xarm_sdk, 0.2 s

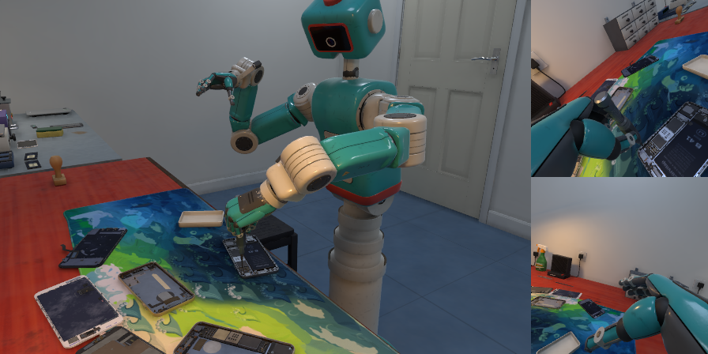R 355 -127 997, 45 66 -60, 88 -21 43, 63, tips 10 -8 81, 14 69 82, 3 70 83, -8 70 80, -19 69 68. L 487 224 834, -10 -42 -90, -94 33 -5, 5, tips 11 -20 82, 11 -40 83, 4 -30 43, -6 -28 37, -14 -27 35. Camera 745 728 1108, -49 -81 -31, -85 52 -1
right.set_servo_cartesian([355.5, -127.3, 997.3, 144.3, -42.3, 102.4])
right.set_gripper_position(850)
right.move_thumb(9.8, -7.6, 81.3)
right.move_index(13.9, 69.4, 82.1)
right.move_middle(2.6, 69.8, 82.7)
right.move_ring(-8.3, 70.1, 80.3)
right.move_little(-18.6, 68.6, 67.6)
left.set_servo_cartesian([486.9, 223.5, 834.3, -176.9, -25.5, -110.9])
left.set_gripper_position(70)
left.move_thumb(11.0, -19.5, 81.7)
left.move_index(10.5, -39.6, 83.1)
left.move_middle(4.0, -29.7, 42.7)
left.move_ring(-6.3, -28.2, 37.5)
left.move_little(-14.1, -27.0, 34.5)

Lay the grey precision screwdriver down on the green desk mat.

right.set_servo_cartesian([355.3, -127.3, 997.4, 144.1, -42.3, 102.5])
left.set_servo_cartesian([486.3, 221.6, 834.4, -176.9, -25.5, -110.9])
left.set_gripper_position(0)
left.move_thumb(12.2, -29.4, 78.7)
left.move_index(12.1, -29.7, 79.4)
left.move_ring(-6.3, -28.3, 37.3)
left.move_little(-13.9, -27.0, 34.5)
